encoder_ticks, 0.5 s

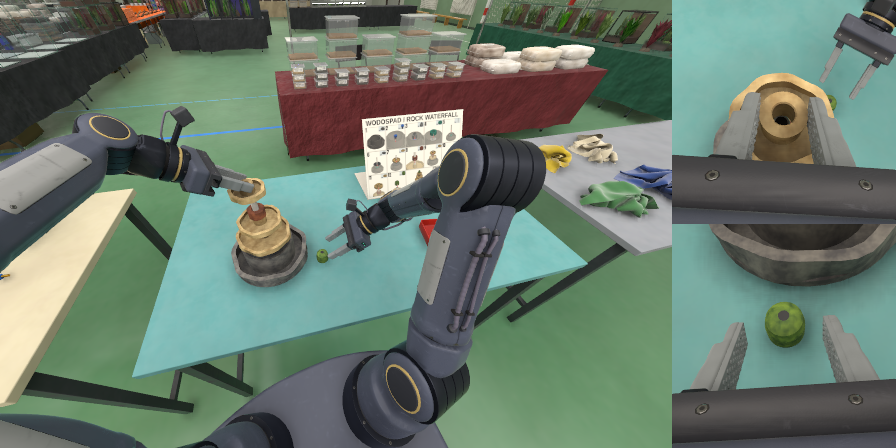R joints -5 24 -28 111 51 60 49, 439 -169 57, 18 75 -64, 97 -23 0, 57. L joints -11 21 8 78 23 62 113, 515 14 294, 19 -74 -64, -97 -25 0, 35. Torso joints 392. Base. Head -21 47. Camera 47 -30 606, 63 -25 -73, -37 -93 0
1987,2324,1728,3312,2625,2729,2607,57,1928,2283,2143,2936,2309,2759,3334,35,392,0,0,2048,1804,2582

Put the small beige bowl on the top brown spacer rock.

1990,2352,1743,3319,2653,2703,2582,57,1926,2289,2144,2943,2310,2746,3330,26,392,0,0,2048,1804,2583
